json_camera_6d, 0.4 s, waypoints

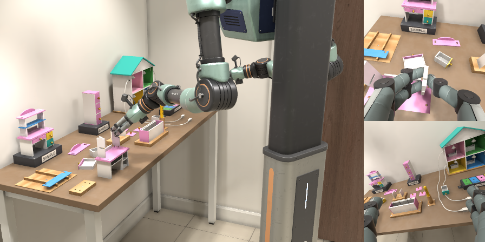R 136 -187 1963, -94 18 31, 31 -2 95, 126, tips 0 -75 146, 12 74 147, -12 74 147. L -240 35 1625, -70 56 44, 31 -31 90, 0, tips 0 9 144, 12 -7 146, -12 -8 146. Base. Camera 682, -1 -95 -31
{"right": {"position": [0.136, -0.187, 1.963], "rotation": [-0.176, -0.984, 0.037, 0.307, -0.019, 0.952], "gripper": 0.126, "thumb": [0.000, -0.075, 0.146], "index": [0.012, 0.074, 0.147], "middle": [-0.012, 0.074, 0.147]}, "left": {"position": [-0.240, 0.035, 1.625], "rotation": [-0.637, -0.769, -0.046, 0.312, -0.311, 0.898], "gripper": 0.000, "thumb": [0.000, 0.009, 0.144], "index": [0.012, -0.007, 0.146], "middle": [-0.012, -0.008, 0.146]}, "base": [0.000, 0.000, 0.000]}

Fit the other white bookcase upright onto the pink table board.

{"right": {"position": [0.135, -0.187, 1.963], "rotation": [-0.176, -0.984, 0.035, 0.307, -0.021, 0.952], "gripper": 0.126, "thumb": [0.000, -0.075, 0.146], "index": [0.012, 0.074, 0.147], "middle": [-0.012, 0.074, 0.147]}, "left": {"position": [-0.240, 0.039, 1.626], "rotation": [-0.637, -0.769, -0.046, 0.312, -0.312, 0.898], "gripper": 0.001, "thumb": [0.000, -0.017, 0.128], "index": [0.012, 0.016, 0.133], "middle": [-0.012, 0.015, 0.133]}, "base": [0.000, 0.000, 0.000]}
